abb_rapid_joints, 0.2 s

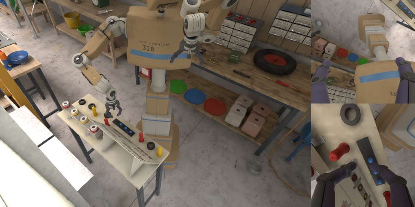R joints 55 40 -84 96 -74 -29 21, 316 -275 958, 0 0 -100, -51 86 0, 26, tips 0 -22 146, 0 21 147. L joints 152 7 -126 93 -72 75 -108, 291 155 1422, -27 1 -96, 0 -100 -1, 126, tips 0 75 146, 0 -74 147. Torso joints 743. Base. Camera 1095 70 1962, -68 -5 -73, -10 99 2
T_ROB_R: MoveAbsJ [54.6,39.5,-84.4,96.1,-74.2,-28.6,20.8], vmax, fine, tool0;
T_ROB_R: g_MoveTo 25.6;
T_ROB_R: Set_thumb [0.0,-21.5,146.2];
T_ROB_R: Set_index [0.0,20.7,146.6];
T_ROB_L: MoveAbsJ [152.2,6.9,-125.8,93.2,-71.8,75.1,-107.8], vmax, fine, tool0;
T_ROB_L: g_MoveTo 126.1;
T_ROB_L: Set_thumb [0.0,74.6,146.0];
T_ROB_L: Set_index [0.0,-74.0,146.6];
Set_torso [742.9];
Set_base [0.0,0.0,0.0];

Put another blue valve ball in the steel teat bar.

T_ROB_R: MoveAbsJ [53.8,33.1,-88.3,88.5,-68.9,-29.4,19.0], vmax, fine, tool0;
T_ROB_R: g_MoveTo 25.5;
T_ROB_R: Set_thumb [0.0,-21.6,146.2];
T_ROB_R: Set_index [0.0,20.8,146.6];
T_ROB_L: MoveAbsJ [152.3,6.9,-125.7,93.2,-71.8,75.2,-107.8], vmax, fine, tool0;
Set_base [0.0,-0.2,0.0];
